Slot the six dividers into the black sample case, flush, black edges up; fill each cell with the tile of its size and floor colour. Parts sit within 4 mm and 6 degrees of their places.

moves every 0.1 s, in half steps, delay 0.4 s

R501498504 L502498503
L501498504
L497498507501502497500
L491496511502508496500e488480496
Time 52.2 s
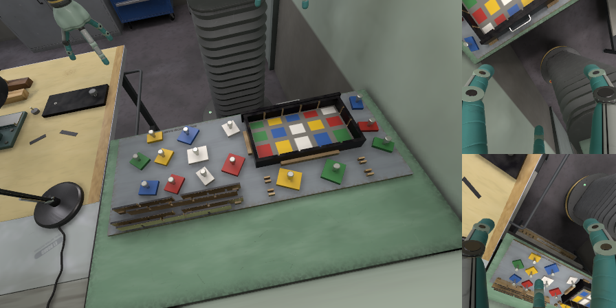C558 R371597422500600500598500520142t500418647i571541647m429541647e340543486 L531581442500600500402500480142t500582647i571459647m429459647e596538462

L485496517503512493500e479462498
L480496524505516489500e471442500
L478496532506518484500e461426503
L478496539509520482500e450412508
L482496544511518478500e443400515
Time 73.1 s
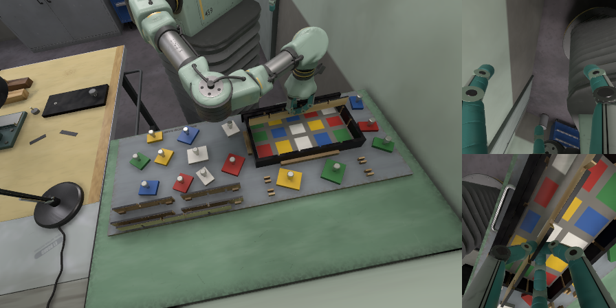C558 R539642379501600500517500401001t500489646i507505644m497505645e478586344 L533578454516592537443539427142t500582647i571459647m429459647e538482487

R494510502505506497500
R497510502
R498508501
R499504498
hold
R498500501
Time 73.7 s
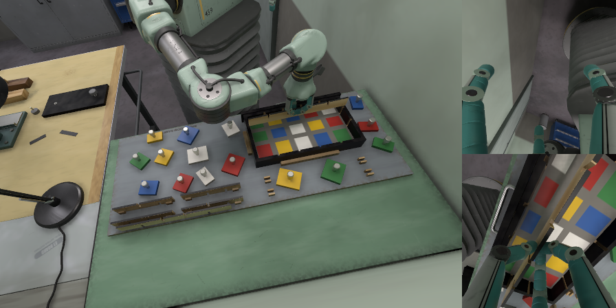C558 R538643379502600502514502401001t500489646i507505644m497505645e476588344 L533578454516592536443539427142t500582647i571459647m429459647e538482487

R497498507
hold
R497500507498500501500
R496504505
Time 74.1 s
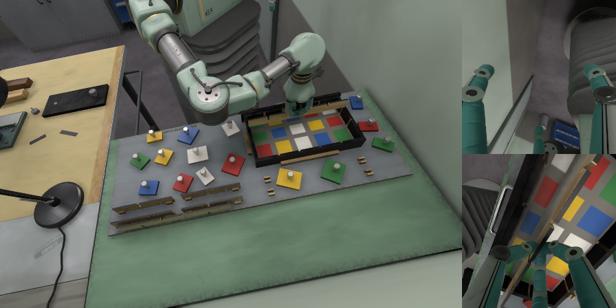C558 R539644379502600502514502401001t500489646i507505644m497505645e476589344 L533578454516592537443539427142t500582647i571459647m429459647e538482487

R497504502499500503500
R497502499
R498500497
R499500496
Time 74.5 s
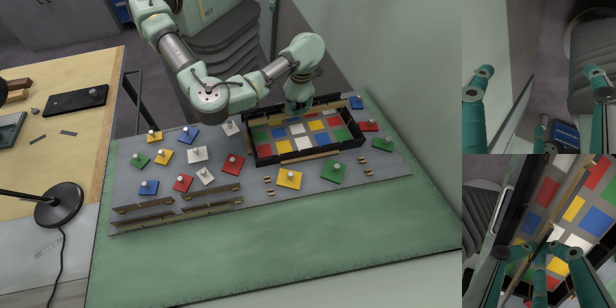C558 R538645380502600502514502401001t500489646i507505644m497505645e476589344 L533578454516592537443539427142t500582647i571459647m429459647e538482487

R501502497
R499504503498500501500
R499508503
R499510503
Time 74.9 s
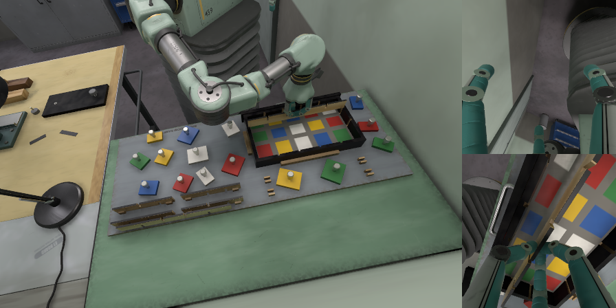C558 R538645379501600502514502401001t500489646i507505644m497505645e476589344 L533578454516592537443539427142t500582647i571459647m429459647e538482487

R499510503
R498510501
R498510501
R498510501
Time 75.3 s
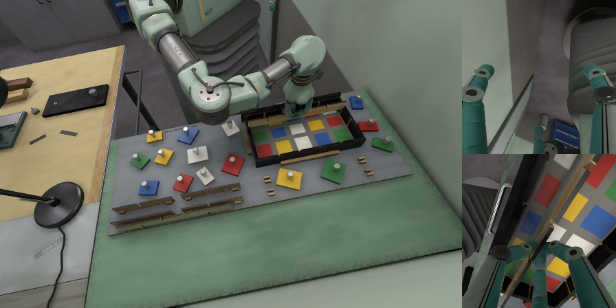C558 R538647379500600502514502401001t500489646i507505644m497505645e476590345 L533578454516592536443539427142t500582647i571459647m429459647e538482487

R498510501
R498512501
R498512501
R498512501
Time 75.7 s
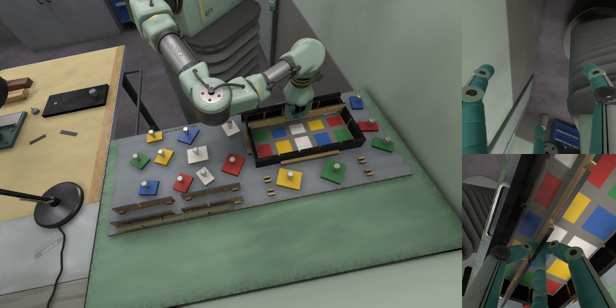C558 R538649379500600502514501401001t500489646i507505644m497505645e476591345 L533578454516592537443539427142t500582647i571459647m429459647e538482487

R498512501
R498512501
R498508501
R498504501
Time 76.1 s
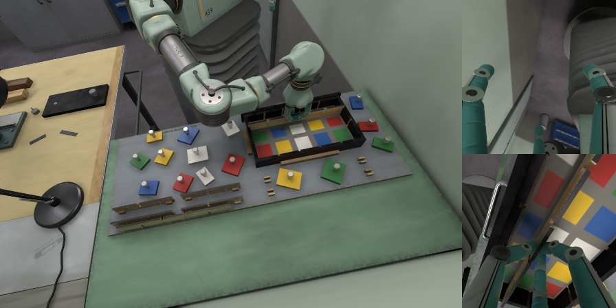C558 R538651379500600502514501401001t500489646i507505644m497505645e476592346 L533578454516592537443539427142t500582647i571459647m429459647e538482487

hold
hold
hold
Rt500518489i480488485m520486483
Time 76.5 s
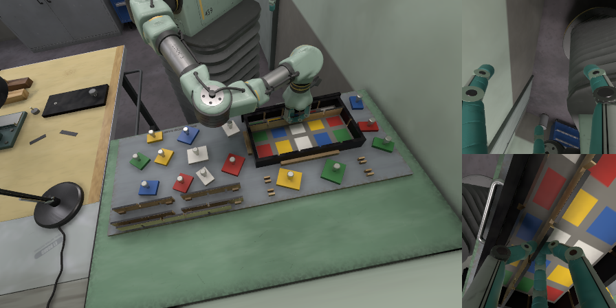C558 R538653379500600501514501401001t500489646i507505644m497505645e476593346 L533578454516592536443539427142t500582647i571459647m429459647e538482487

Rt500506497i494496496m506496496
Rt500499500i501500500m499500500
Rt500498500i502501500m498501500
Rt500497500i502501500m498501500
Rm498501500
Rt500498500
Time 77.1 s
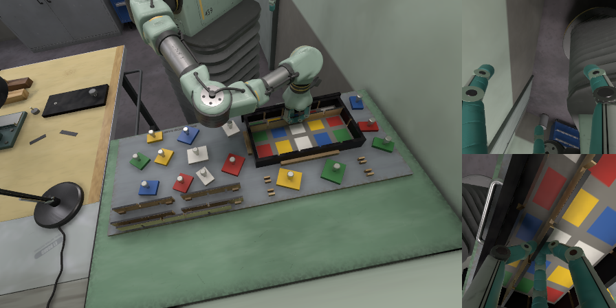C558 R538654379500600501514501401003t500488646i507505644m496505645e476593346 L533578454516592536443539427142t500582647i571459647m429459647e538482487

hold
Rt500501500i502501501m495502500
Rt500500501i504501501m494502500
R498492501500502500500i504502502m494501501
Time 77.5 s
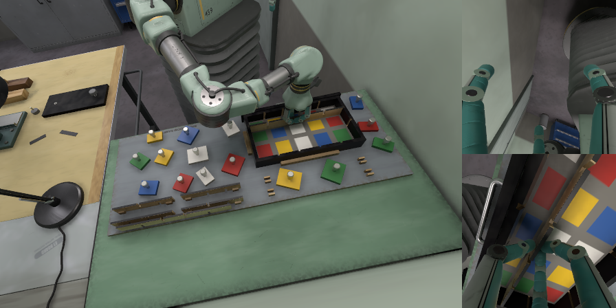C558 R538654379500600501514501401008t500484646i509506645m493507646e476593346 L533578454516592537443539427142t500582647i571459647m429459647e538482487

R498468501500506500500t500499500i503501501m496501501e501492497
R489444495500516500500t500497500i504502501m496501501
R458434478500538500500
R424442457500560500500m497501500
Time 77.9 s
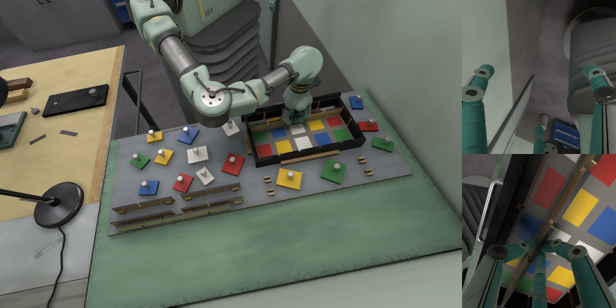C558 R538654379500600501514501401014t500484647i512507646m488508646e476593346 L533578454516592537443539427142t500582647i571459647m429459647e538482487

R396462441500576500500
R383480432502582499500e378516453
R379490430500584500500e368522460
R376496430501584502500e365522469
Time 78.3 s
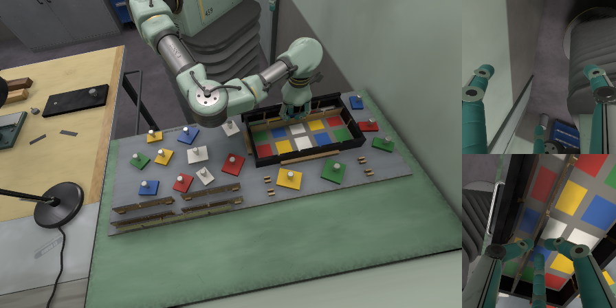C558 R533645376501600501496501400021t500481647i516509647m485509647e471590342 L534578454516592536443539427142t500582647i571459647m429459647e538482488

R377496431501582502500
R377498431501582502500
R379498430501582502500
R379498430499584503500
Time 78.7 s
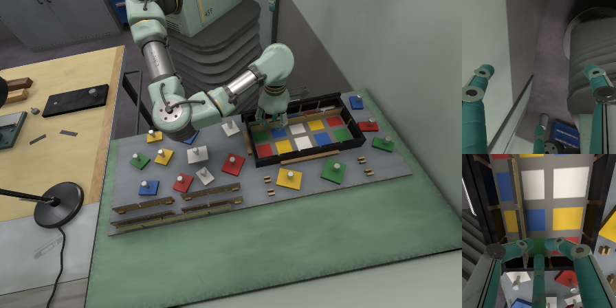C558 R513642365502600501450502414022t500481647i516509647m483510646e449593335 L533578454516592537443539427142t500582647i571459647m429459647e538482488

R379496430499582503500
R377496431498582501500
R377496431500582500500e363478524
R377496431500582500500
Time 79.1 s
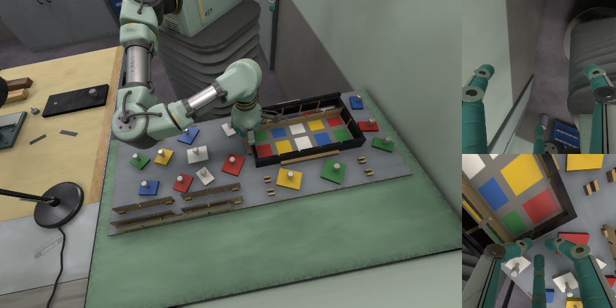C558 R493642353502600501415503447022t500481647i516509647m483510646e425593333 L533578454516592537443539427142t500582647i571459647m429459647e538482488

R380496432501582502500
R379496430499582503500
R380496432499584503500
R379496430499584503500
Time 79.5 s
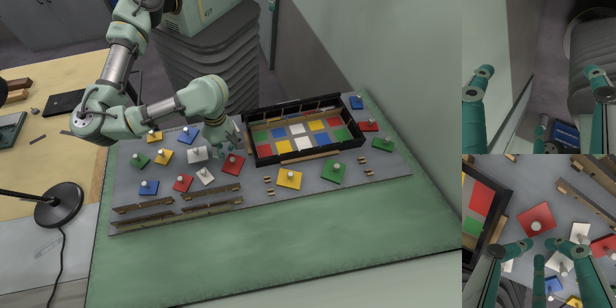C558 R472642341503600501400503492022t500481647i516509647m483510646e401590336 L533578454516592537443539427142t500582647i571459647m429459647e538482488

R379496430500582500500
R379496430500582500500
R379494430500582500500
R380496432498584501500
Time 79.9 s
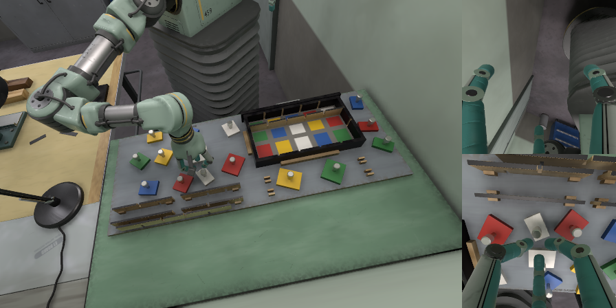C558 R452642329501600500408501540022t500481647i516509647m483510646e382577342 L533578454516592537443539427142t500582647i571459647m429459647e538482488

R383498432498584501500
R389506438499580503500
R412514449501572502500
R437522465501558502500
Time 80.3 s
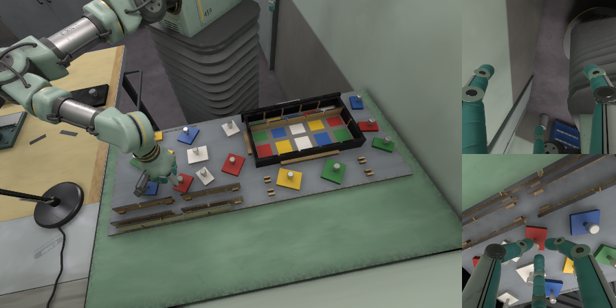C558 R432642317501600500437501578022t500481647i516509647m483510646e373558348 L533578454516592537443539427142t500582647i571459647m429459647e538482488

R467516484498538501500
R485508496498518501500
hold
hold
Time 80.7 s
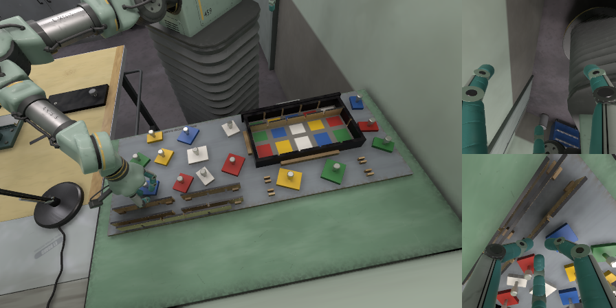C558 R416645308500600500476500597022t500481647i516509647m483510646e371552351 L533578454516592537443539427142t500582647i571459647m429459647e538482488

hold
hold
hold
hold
R502498503
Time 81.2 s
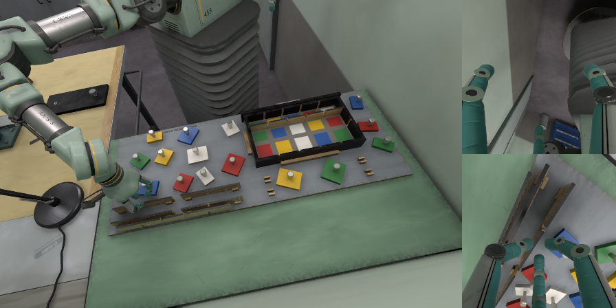C558 R414646307500600500483500599022t500481647i516509647m483510646e371552351 L533578454516592537443539427142t500582647i571459647m429459647e538482488

hold
R502496506
R501496504
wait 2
R499512503
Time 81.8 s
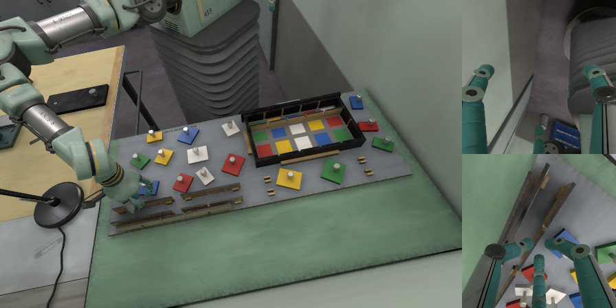C558 R414646307500600500483500599022t500481647i516509647m483510646e371552351 L533578454516592537443539427142t500582647i571459647m429459647e538482488

R498526501
R497532502
R498528501
R498522501
R499518503t500505500i496498500m503498500
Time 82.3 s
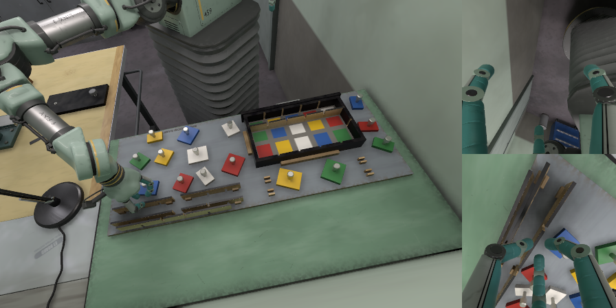C558 R414648307500600500483500599022t500481647i516509647m483510646e371553350 L533578454516592537443539427142t500582647i571459647m429459647e538482488

R499514503t500506500i496497500m504497500
R499510503t500506500i496497500
Rt500506500i495497500m504497500
Rt500504500i495497500m504498500
